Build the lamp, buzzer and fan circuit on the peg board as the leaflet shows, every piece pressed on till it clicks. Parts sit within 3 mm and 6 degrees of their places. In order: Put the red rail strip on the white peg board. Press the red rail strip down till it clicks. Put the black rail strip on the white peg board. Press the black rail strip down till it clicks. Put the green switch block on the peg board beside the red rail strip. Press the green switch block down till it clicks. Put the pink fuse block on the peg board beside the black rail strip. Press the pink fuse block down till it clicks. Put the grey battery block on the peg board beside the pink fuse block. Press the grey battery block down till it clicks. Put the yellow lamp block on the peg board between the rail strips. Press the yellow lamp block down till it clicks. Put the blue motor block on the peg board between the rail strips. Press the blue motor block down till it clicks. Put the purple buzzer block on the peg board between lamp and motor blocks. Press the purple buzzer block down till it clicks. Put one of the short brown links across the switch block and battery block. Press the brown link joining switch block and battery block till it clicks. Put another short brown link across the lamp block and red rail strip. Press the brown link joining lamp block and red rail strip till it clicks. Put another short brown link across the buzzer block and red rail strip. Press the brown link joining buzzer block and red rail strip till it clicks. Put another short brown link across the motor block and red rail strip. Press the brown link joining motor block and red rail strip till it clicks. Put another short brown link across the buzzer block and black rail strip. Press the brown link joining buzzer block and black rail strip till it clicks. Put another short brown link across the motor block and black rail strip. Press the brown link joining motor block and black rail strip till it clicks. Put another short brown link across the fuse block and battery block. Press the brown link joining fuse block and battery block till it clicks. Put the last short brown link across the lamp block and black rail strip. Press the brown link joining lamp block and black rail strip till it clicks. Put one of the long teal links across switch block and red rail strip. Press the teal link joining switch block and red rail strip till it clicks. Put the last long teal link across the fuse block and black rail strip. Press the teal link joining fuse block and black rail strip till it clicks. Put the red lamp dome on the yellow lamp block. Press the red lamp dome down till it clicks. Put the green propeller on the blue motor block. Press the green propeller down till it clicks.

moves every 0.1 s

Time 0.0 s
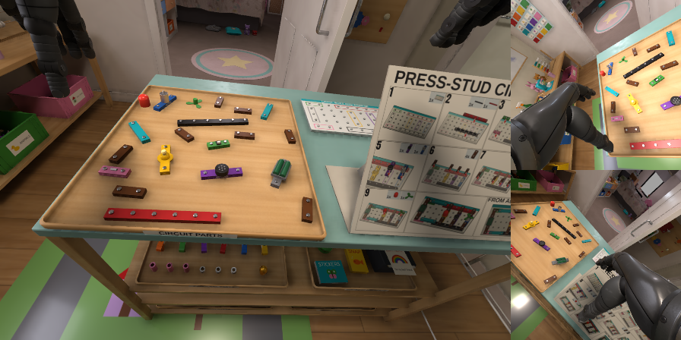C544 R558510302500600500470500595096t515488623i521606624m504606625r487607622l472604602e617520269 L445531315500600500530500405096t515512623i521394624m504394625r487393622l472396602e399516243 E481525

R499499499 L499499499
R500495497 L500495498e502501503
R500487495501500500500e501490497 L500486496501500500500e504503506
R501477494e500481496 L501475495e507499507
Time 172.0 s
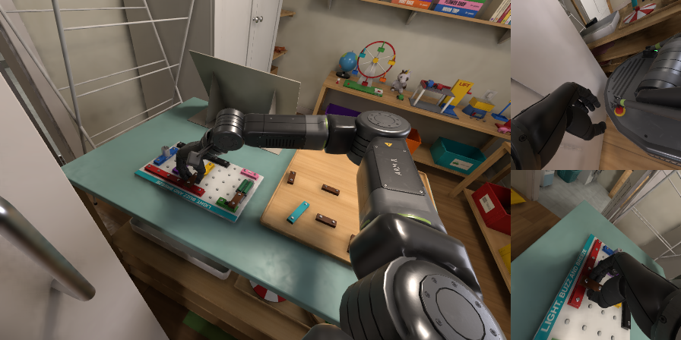C541 R468613356500600500411500546020t515529624i524563626m507564625r490542556l478542551e567553337 L464703167508599515521513403031t515477624i521430626m504430625r488429622l472427609e487591110 E455534

hold
Rt500499500i500503500m500501500r500500503l500498503
R499499500t500499500i500503500m500501500r500499504l500499503
R499493500t500498500i500503500m500502501r500498507l501498505
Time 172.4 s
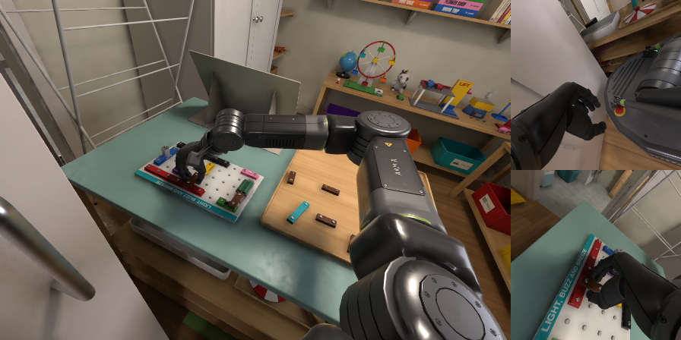C541 R468613356500600500411500546025t515527624i524567626m507566625r490542558l478541553e567553337 L464703167508599515521513403031t515477624i521430626m504430625r488429622l472427609e487591110 E455534

R500487500l501499502e502493499
R504488498m500502500r500500504l500500502
R509493495r500500502l501499503
R510499494r500500502
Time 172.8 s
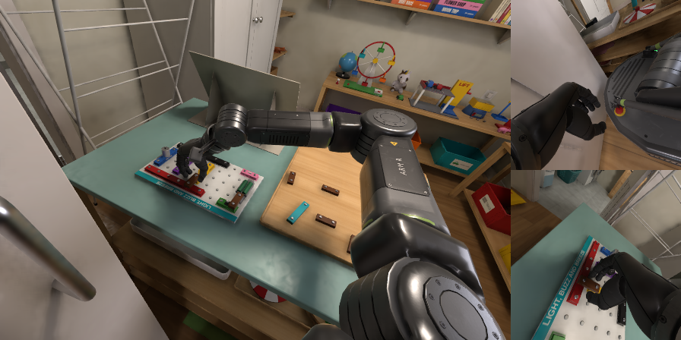C541 R470610355500600500411500546029t515525624i524569626m507569625r490541564l478540556e569552336 L464703167508599515521513403031t515477624i521430626m504430625r488429622l472427609e486591111 E455534

R508500495l501499503
R504502497r500500501
R501504499l500500501
R499506500
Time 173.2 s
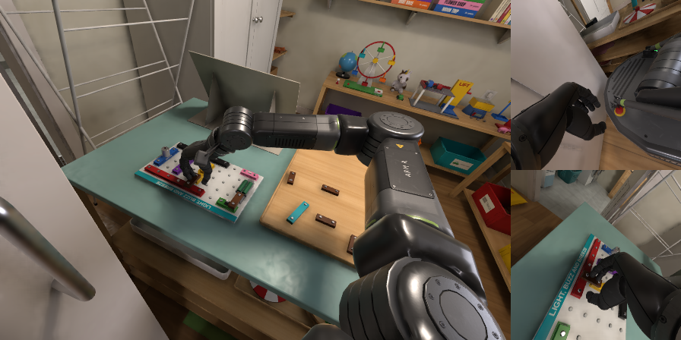C541 R472610354500600500411500546029t514525624i524569626m507569625r490540566l479539559e571552335 L464703167508599515521513403031t515477624i521430626m504430625r488429622l472427609e486591111 E455534

R499507500
R499508500
R500511500i500501500
R500513500
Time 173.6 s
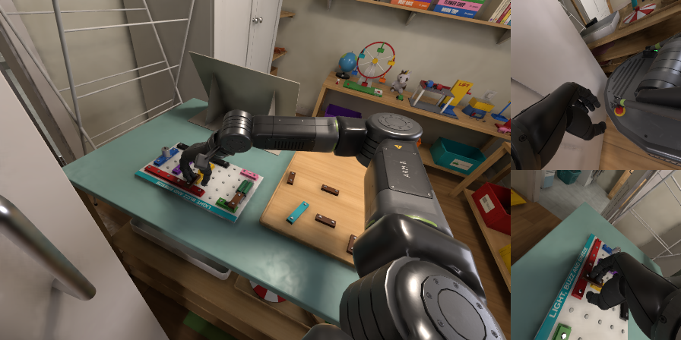C541 R471612354499600501411498546028t515525624i524567625m507568624r490540566l479539559e571553336 L464703168508598515521513403031t515477624i521430626m504430625r488429622l472427609e486591111 E455534

R501515500m499501501
R502515500i500503501
hold
Ri501505502m500503502
Ri501506502
hold
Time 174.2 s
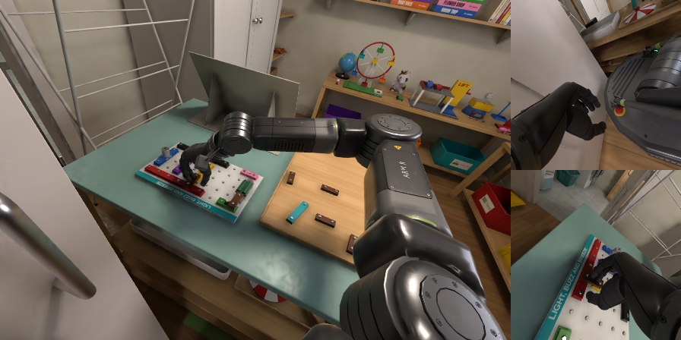C541 R471612355497600501411497546026t514525624i523566624m506567624r490540566l479539559e571554336 L464703168508598515521513403031t515477624i521430626m504430625r488429622l472427609e486591111 E455534

R502508500i501507502m500504502
R502499500i502508502
R503489500t501506500i501499501m500497501
R505481501i500496500m500495500
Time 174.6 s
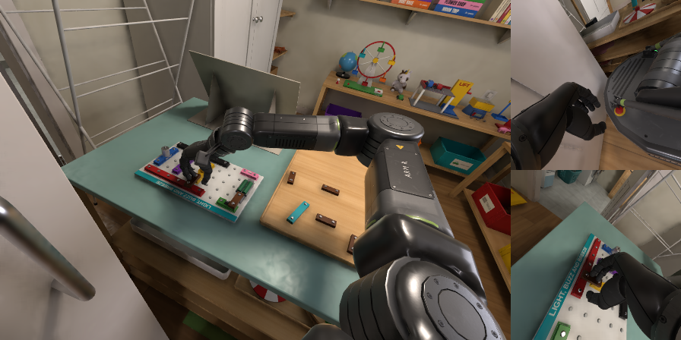C541 R473609354500600500411500546026t515527625i524569626m506568626r490540566l479539559e572553335 L464703167508599515521513403031t515477624i521430626m504430625r488429622l472427609e486591110 E455534

R516478504t500506500i499492499m500493499
R534483509500498499500t500505500i500494500m500494500
R550489514500496500500t500504500i500495500m500495500
R559495516500495500500t500504500i500495500m500495500
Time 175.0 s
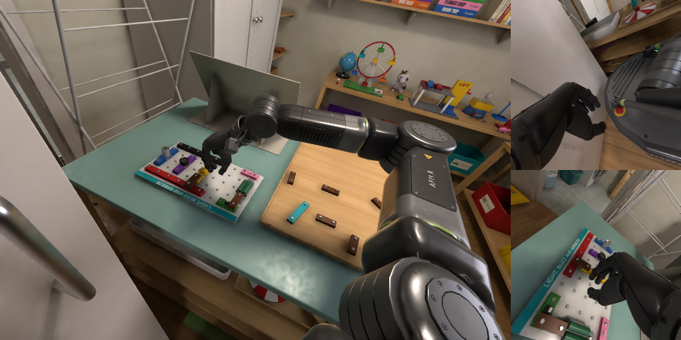C541 R488603358500600501410499543012t515534625i524561626m506560626r490540566l479539559e583553330 L464703167508599515521513403031t515477624i521430626m504430625r488429622l472427609e486591111 E455534

R560500516499495500500t500504500i500494500m500494500
R561500517499495499500t500505500i500495500m500495500
R561500517500495499500t500505500i500494500m500494500e533509470
R560500517500495499500t500505500i500494500m500495500e529510471
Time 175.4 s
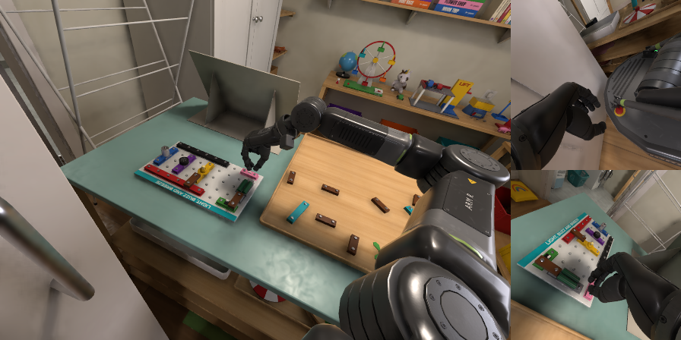C541 R514603365500600500407500536000t515539625i524554626m506553626r490540566l479539559e600555317 L464702167508599515521513403031t515477624i521430626m504430625r488429622l472427609e486590110 E455534

R559500517500495500500t500505500e524510474
R559499517500494500500t500506498i499496498m500497498e520509478
R554501515500495499500t501512496i498493497m500494497r500500498l500501498e514508482
R546502512500496499500r500500497l501500497
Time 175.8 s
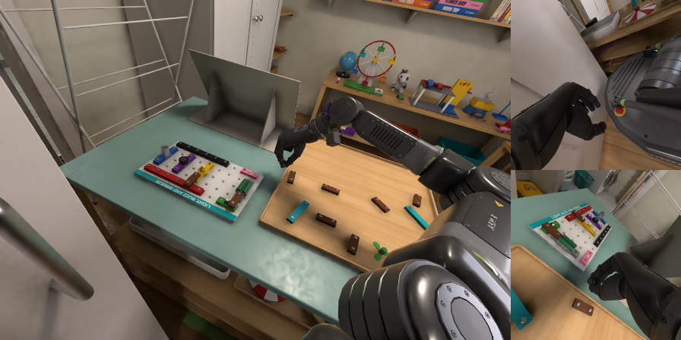C541 R535603371499600500405499530000t515543624i524551625m506551625r490540565l479539559e608559307 L464702167508599515521513403031t515477624i521430626m504430625r488429622l472427609e486590110 E455534

R534505509t500504499i499498499m500498499l501500497
R520508507r500500497l500500498
R509508504r500500497l500501498
Rr499501498
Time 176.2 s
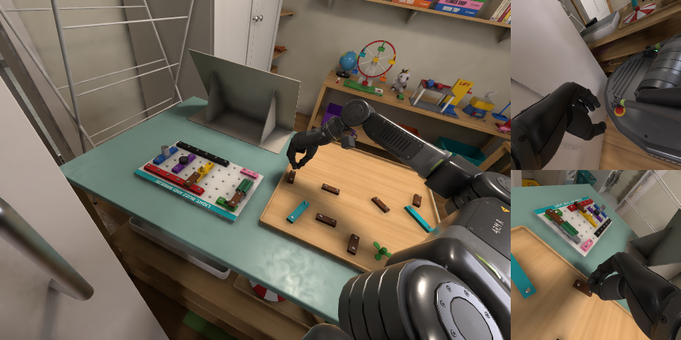C541 R546606373500600500404500529000t515542624i523551625m506551625r491540561l479540555e610560304 L464702167508599515521513403031t515477624i521430626m504430625r488429622l472427609e486590110 E455534

Rl500501499
hold
R499500500
R499501500
R497508501
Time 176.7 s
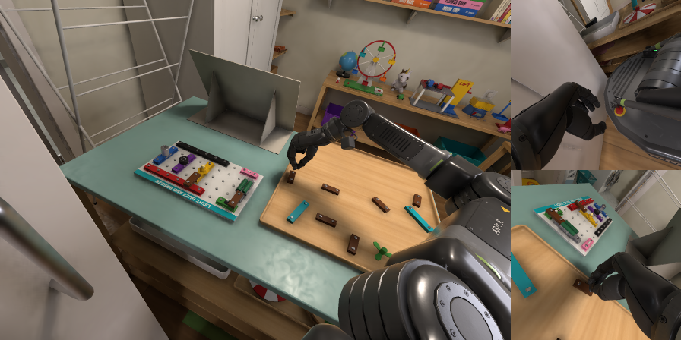C541 R546606374500600500404500529000t515542624i523551625m506551625r490541560l479540555e610560304 L464702167508599515521513403031t515477624i521430626m504430625r488429622l472427609e486590110 E455534

R495515502
R495519503
R496518502
R498513501
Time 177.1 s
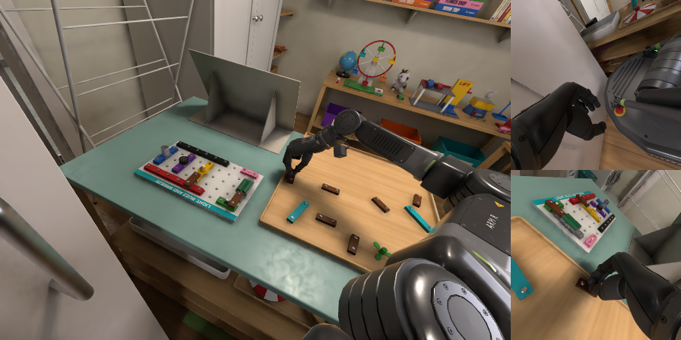C541 R544614374500600500404500529000t515542624i523551625m506551625r490541560l479540555e609560306 L464702167508599515521513403031t515477624i521430626m504430625r488429622l472427609e486590110 E455534

R500508500
R504503498
R508501497
R512501496t501510496i499494498m499494497
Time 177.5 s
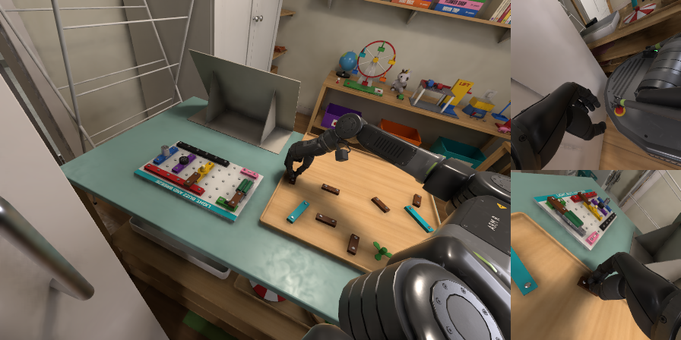C541 R547615374500600500404500529000t515543624i523552625m506551625r490541560l479540555e610560305 L464702167508599515521513403031t515477624i521430626m504430625r488429622l472427609e486590110 E455534

R512501496t502517493i498490497m499491496r500501499l500500499
Rt502519492i497489496m499490495r500501498l500501498
R502500499r500501497
R500496500t501514495i498493497m499494497l500501498
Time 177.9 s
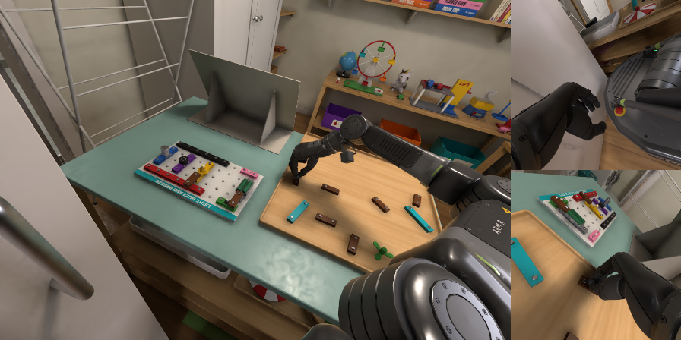C541 R549615373500600500404500529000t515544624i523550625m507549625r490542559l478541553e611560303 L464702167508599515521513403031t515477624i521430626m504430625r488429622l472427609e486590110 E455534

R500492500t501513495l500500499
R499487500t501505498i499499499m500500499r500500501l501499501
R499486500t500491500i501511501m500511500l501497503
R499490500t500481500i501518501m500518500r500498507l501498506
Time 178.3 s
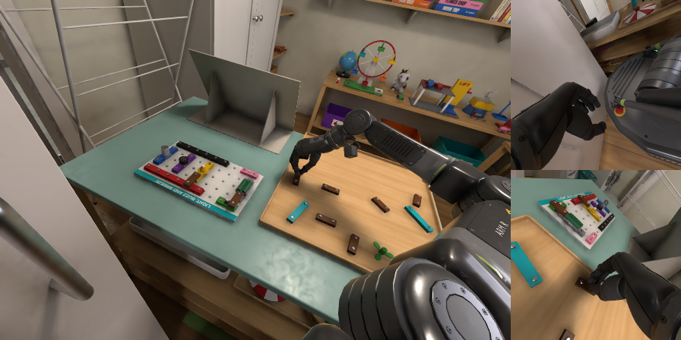C541 R550611373500600500404500529000t515541624i524556626m506555625r490542559l479539554e611560302 L464702167508599515521513403031t515477624i521430626m504430625r488429622l472427609e486590110 E455534

Rt500481501i501514500m500517501r500500505l500499506
Ri499510499r500500504
Rr500500502
R498499500
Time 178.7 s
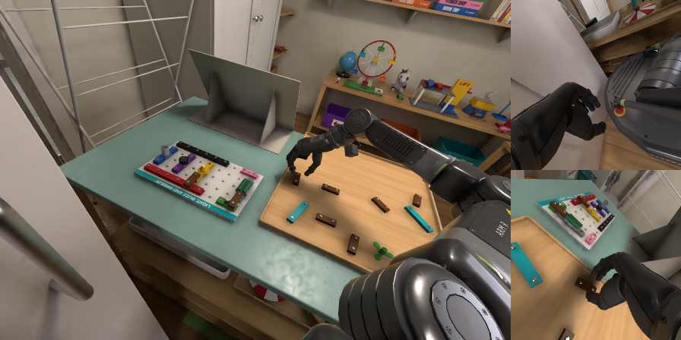C541 R550610373500600500404500529029t515525625i524569625m506569626r490541565l478539559e611560302 L464702167508599515521513403031t515477624i521430626m504430625r488429622l472427609e486590110 E455534

Rr500499501
R498503500r500499501
R497509500e500503501
R497514500500499500500e499504502
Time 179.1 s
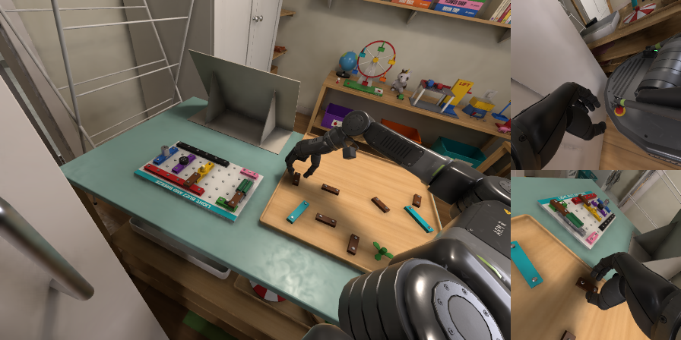C541 R549613373500600500404500528030t515524625i524569625m506569626r490540566l478539559e611561303 L464703167508599515521513403031t515477624i521430626m504430625r488429622l472427609e486591110 E455534

R498515501
R499512500t500506500i500496500m500494500
R499507500
Ri500496500m500494500
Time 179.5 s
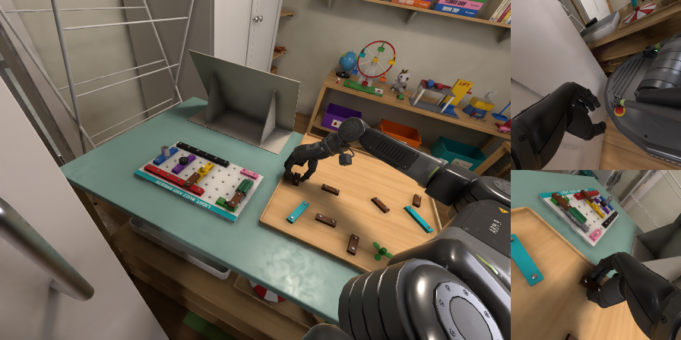C541 R549617373500600500404500528022t516528625i524566625m506565626r490540566l478539559e610561303 L464703167508599515521513403031t515477624i521430626m504430625r488429622l472427609e486591110 E455534

Rt499505500i500496500m500494500
Ri500496500m500494500
Rt500500499i500496500m500499499
Rt500503499i500499500m500497499
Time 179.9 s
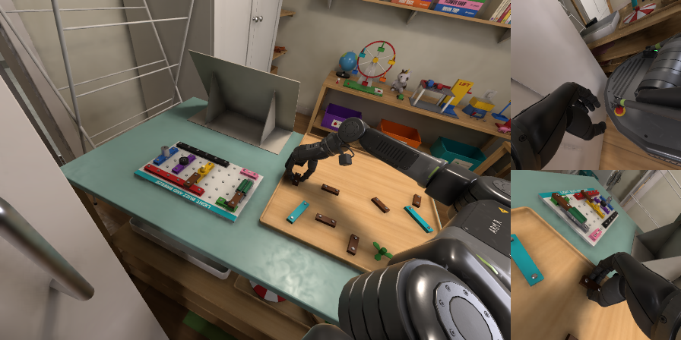C541 R549617373500600500404500528017t515529625i524563625m506561626r490540566l478539559e610561303 L464703167508599515521513403031t515477624i521430626m504430625r488429622l472427609e486591110 E455534

Rt501512497i499498499m500494497r500500499l501500499
Rt502519495i499495498m500491497r500500497l501500497
Rt502523492i499491497m499489495
Rt501521493r500500497
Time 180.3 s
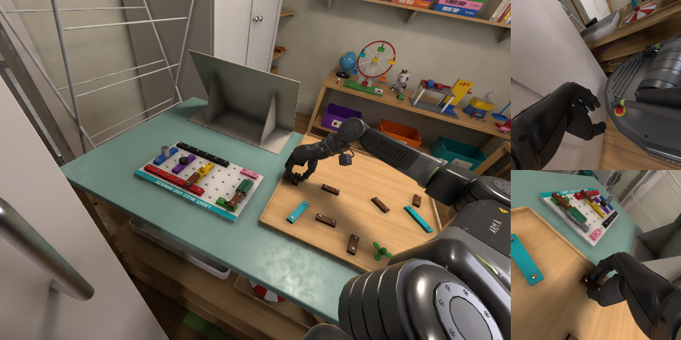C541 R549618373500600500404500528015t516532624i524563625m506561626r490540563l479539557e610561303 L464703167508599515521513403031t515477624i521430626m504430625r488429622l472427609e486591110 E455534

Rm499488495r500500497l501500498
Rl501501498
R498498500r500500497l500501498
R498489500r500500497l500500498
R496478500
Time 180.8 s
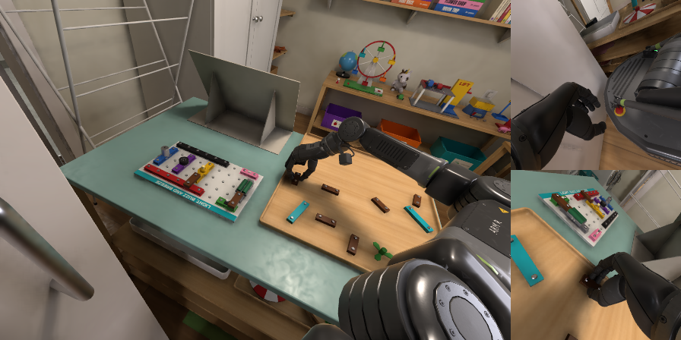C541 R549616373500600500404500528015t516532624i524562625m506561626r490540559l479540554e610561303 L464703167508599515521513403031t515477624i521430626m504430625r488429622l472427609e486591110 E455534

R484468499r500501498l500501498
R469464497
R452474495500501499500
R440487494500502499500r500501499l500501499
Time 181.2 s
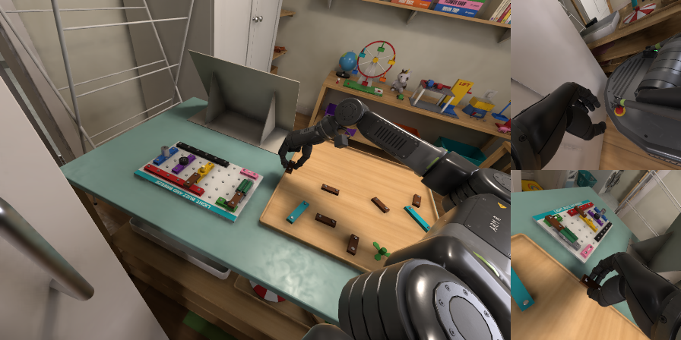C541 R538604372500600500404500528015t516532624i524562625m506561626r490541558l479541552e608559307 L464703167508599515521513403031t515477624i521430626m504430625r488429622l472427609e486591110 E455534

R434496494500502500500
R435499494
R434499494500502500500r499501499
R434499493
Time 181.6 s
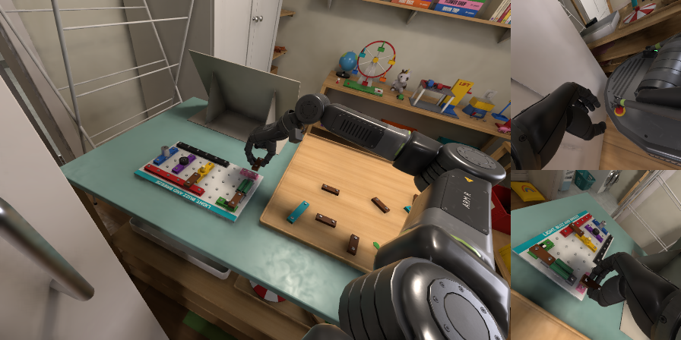C541 R511603369501600500405501531015t516532624i524562625m506561626r490541557l478542551e597555320 L464703167508599515521513403031t515477624i521430626m504430625r488429622l472427609e486591110 E455534

R434499493500502501500
R435500494e459490528
R434500494500502500500e454487527
R435499494501502500500e450488524
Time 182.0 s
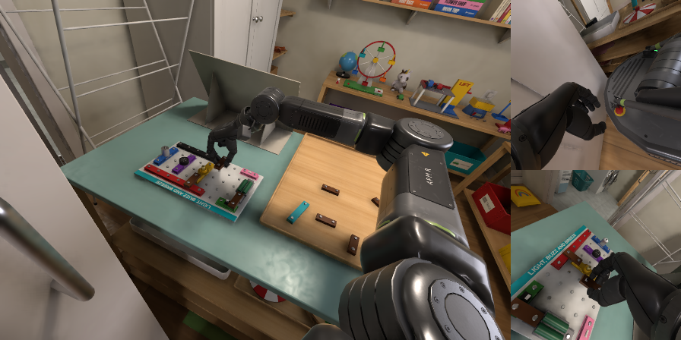C541 R484603366500600499406501533015t516532624i524562625m506561626r490542556l478542551e579551332 L464703167508599515521513403031t515477624i521430626m504430625r488429622l472427609e486591110 E455534

R435499493e447491521
R436500494500502501500e446492517
R445504495
R456507496
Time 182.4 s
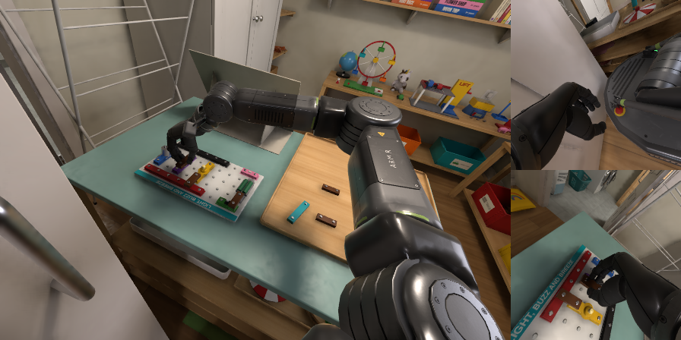C541 R459603364501600499406501535015t516532624i524562625m506561626r490542556l478542551e557548339 L465703167508599515521513403031t515477624i521430626m504430625r488429622l472427609e487591110 E455534

R473511497
R487513499
R496509500
R499504500
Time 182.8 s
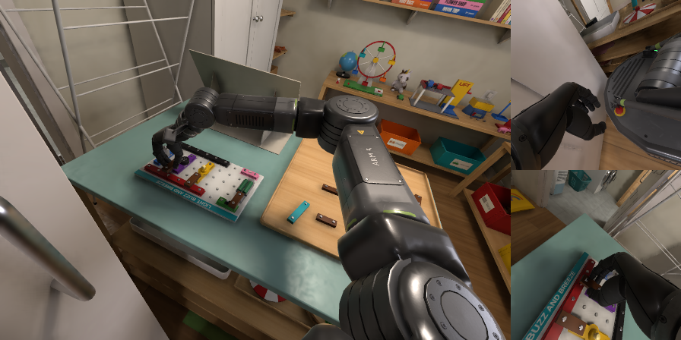C541 R452608363500600499406500535015t516532624i524562625m506561626r490542556l478542551e550549340 L465703167508599515521513403031t515477624i521430626m504430625r488429622l472427609e487591110 E455534

hold
hold
hold
R500501501501499501500
R501503501502499502500
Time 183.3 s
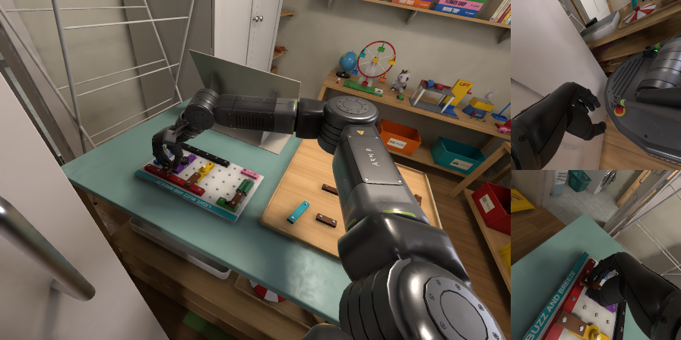C541 R452609363500600500406499535015t516532624i524562625m506561626r490542556l478542551e551550340 L465703167508599515521513403031t515477624i521430626m504430625r488429622l472427609e487591110 E455534

R501506501501499502500
R500509500
R499508500
R499505500
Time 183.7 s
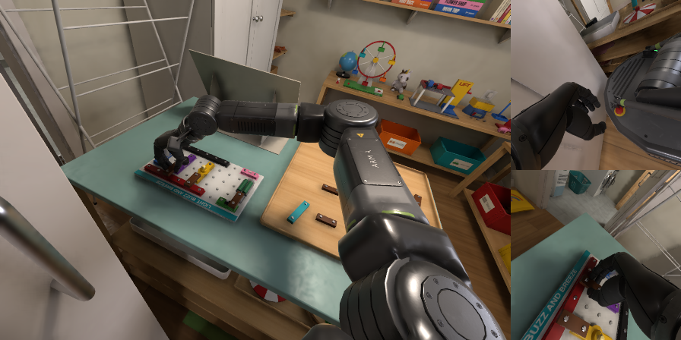C541 R452611363498600501406498534015t516532624i524562625m506561626r490542556l478542551e551551340 L464703167508599515521513403031t515477624i521430626m504430625r488429622l472427609e487591110 E455534

R499504500
R500504500
R500504500
R499503500
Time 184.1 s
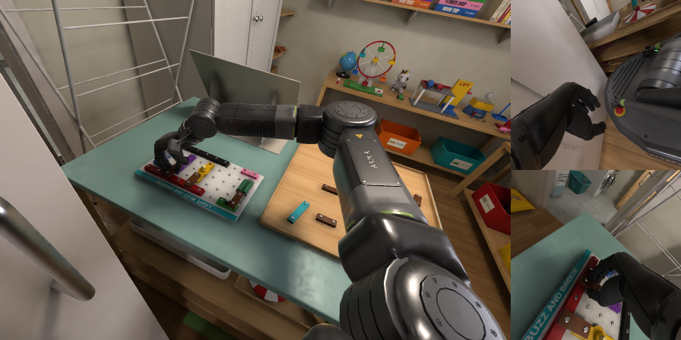C541 R452613363498600501406497534015t516532624i524562625m506561626r490542556l478542551e551552340 L464703167508599515521513403031t515477624i521430626m504430625r488429622l472427609e487591110 E455534

R499503500
hold
hold
R499501500499500498500t500510497i499495499m500494498
R499500500499500497500t500501500i500500501m500499500
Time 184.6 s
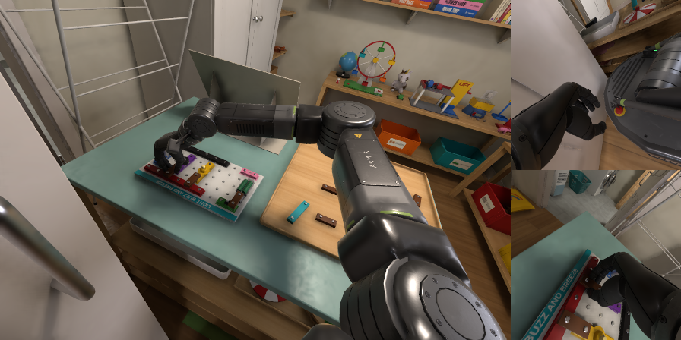C541 R452613363499600501406499534015t515531625i524562625m507561626r490542556l478542551e551552340 L464703167508599515521513403031t515477624i521430626m504430625r488429622l472427609e487591110 E455534

R499499500t500499500i500501500m500501500
Rt500499500i500502500m500502500
R500500500t500499499i500502499m500502499
Rt500498500i500503500m500503500
Rt500497500m500503500
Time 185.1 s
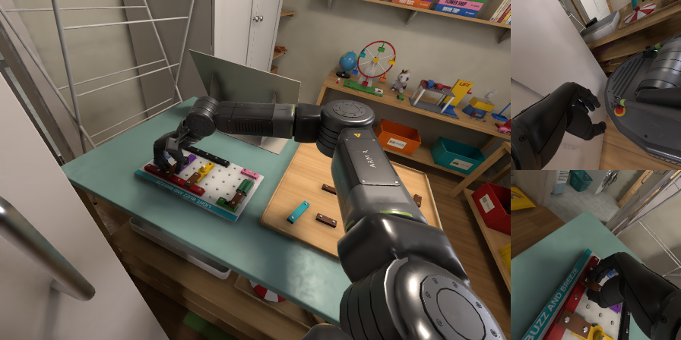C541 R452613363500600500406500534021t515529624i524565625m507564626r490542556l478542551e550552340 L465703167508599515521513403031t515477624i521430626m504430625r488429622l472427609e487591110 E455534

Ri500501500m500504500r500499502l500499501
Rt500499500m500502500r500499504l501498503
R500498500t500499500i500501500m500502500l501497504
R500493500t500498500i500502500m500502500r500499506l501499505
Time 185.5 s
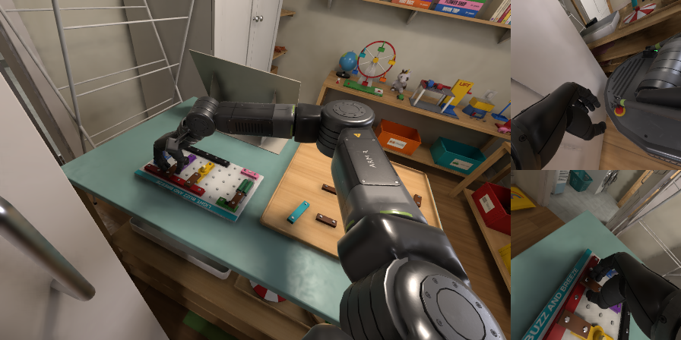C541 R452613363500600500406500534025t515527625i524566625m507567626r490541559l478540553e550552340 L465703167508599515521513403031t515477624i521430626m504430625r488429622l472427609e487591110 E455534

R500488500i500502500
R505489498r500500504l500500503
R509493496i500501500r500500502e511493498
R511498496r500500502l500500502e512495498
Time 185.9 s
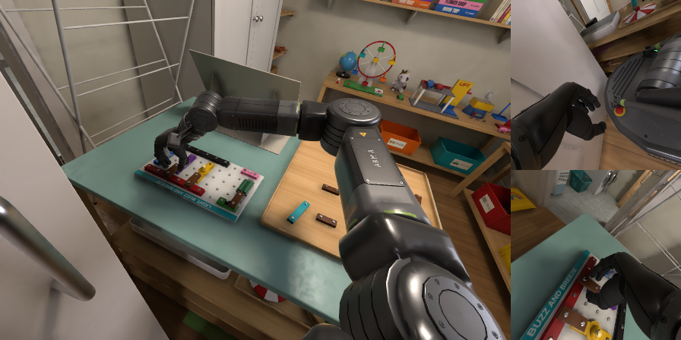C541 R454609363500600501406500534028t515525625i524568625m507569626r490540565l479539558e553550340 L465703167508599515521513403031t515477624i521430626m504430625r488429622l472427609e487591110 E455534

R509500497
R505503498
R501503499
R500506499
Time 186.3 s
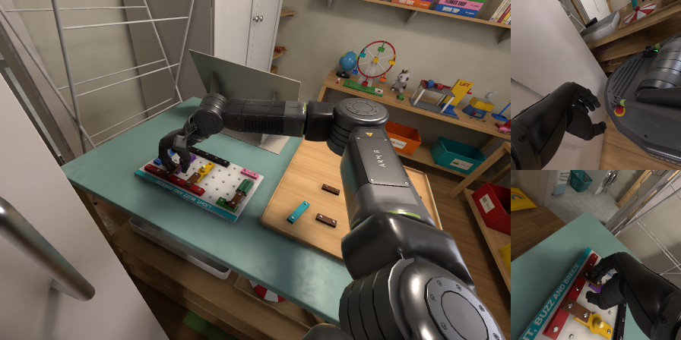C541 R456610362500600500406500534029t515525625i524569625m507569626r490540566l478539559e555550339 L464703167508599515521513403031t515477624i521430626m504430625r488429622l472427609e487591110 E455534

R499507500
R499508500
R500511500
R501514500
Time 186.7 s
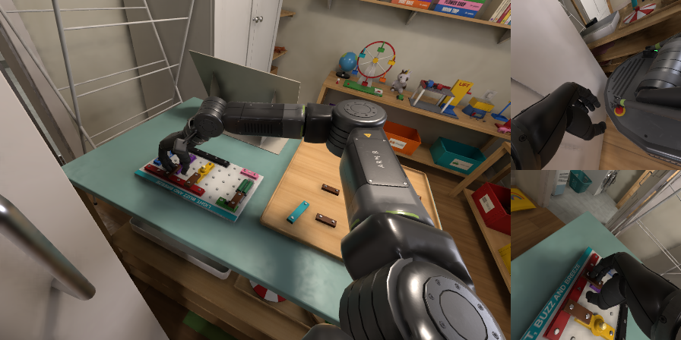C541 R456611362499600501406498534027t515525625i524567625m506567625r490540566l478539560e555551340 L464703167508598515521513403031t515477624i521430626m504430625r488429622l472427609e486591111 E455534

R501515500i500502501m500502501
R502515500m500503501
Ri500504502
Rm500505502
Ri501506502
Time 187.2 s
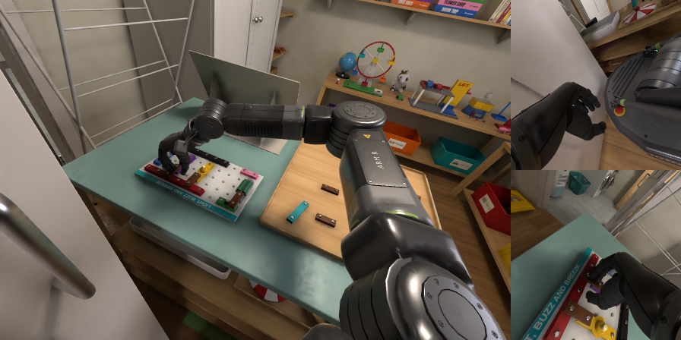C541 R455612362497600501406497534026t515525625i523565624m506567624r490540566l478539560e555551340 L464703168508598515521513403031t515477624i521430626m504430625r488429622l472427609e486591111 E455534

hold
R503509500i501507502m500505502
R502499500i501508502
R504488500t500499500i501508502m500505502
R506479500i501507501m500504501
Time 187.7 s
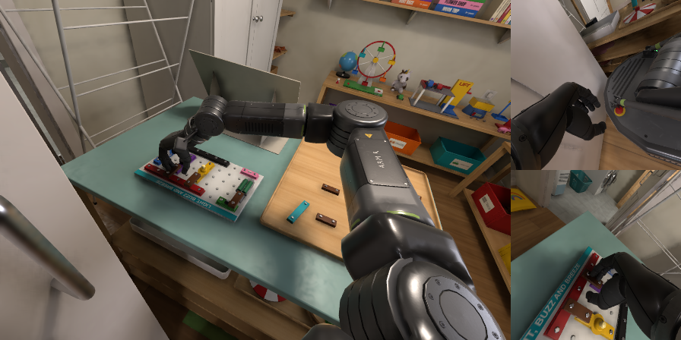C541 R457610361499600500406499534032t515525625i524572626m506572626r490540566l478539560e556550339 L465702167509599515521513403031t515477624i521430626m504430625r488429622l472427609e487590110 E455534

R521477499500498499500i500499500m500499500
R543483497500495499500i500496499m500497499
R561491497500492499500
R567496497500489500500
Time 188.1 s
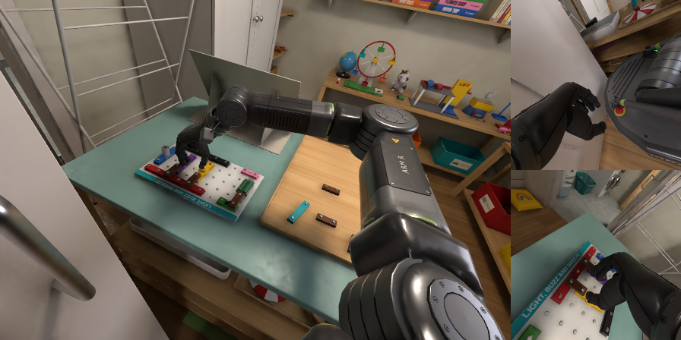C541 R469603361500600501405500530032t515524625i524571626m506571626r490540566l478539560e571550336 L465702167508598515521513403031t515477624i521430626m504430625r488429622l472427609e487590110 E455534

R569499497499488500500
R570501496499488500500
R568500496499489499500
R568500497500490499500
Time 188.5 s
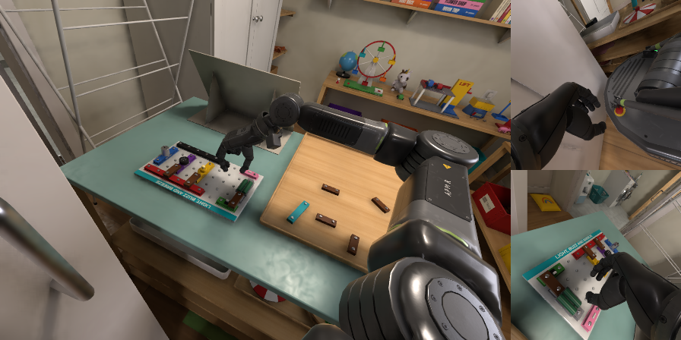C541 R497603359499600501401499514031t515524625i524570626m506570626r490540566l478539560e593555323 L464702167508599515521513403031t515477624i521430626m504430625r488429622l472427609e486591110 E455534

R569500497500489499500
R570501497499489499500e534512463 Le500499500
R569500497499490499500e528514465
R569500497499490500500
